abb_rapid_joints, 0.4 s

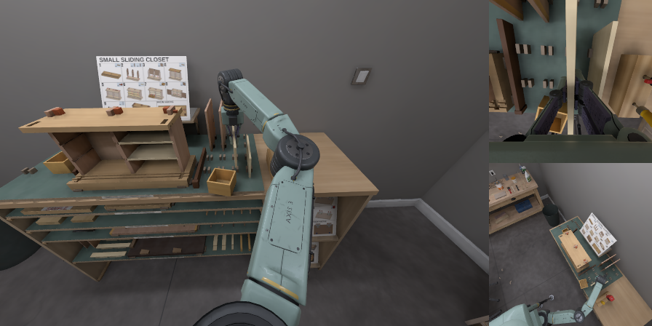R joints 29 105 -78 57 -88 103 27, 882 5 151, 10 -2 -99, 4 -100 2, 8. Torso joints 616. Base. Camera 243 -5 509, 80 -4 -60, -6 -100 0
MoveAbsJ [28.7,104.6,-77.9,57.0,-87.7,103.4,27.3], vmax, fine, tool0;
g_MoveTo 8.3;
Set_torso [615.5];
Set_base [0.0,0.0,0.0];

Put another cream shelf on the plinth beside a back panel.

MoveAbsJ [38.5,108.3,-71.6,77.1,-87.8,98.6,26.3], vmax, fine, tool0;
g_MoveTo 0.0;
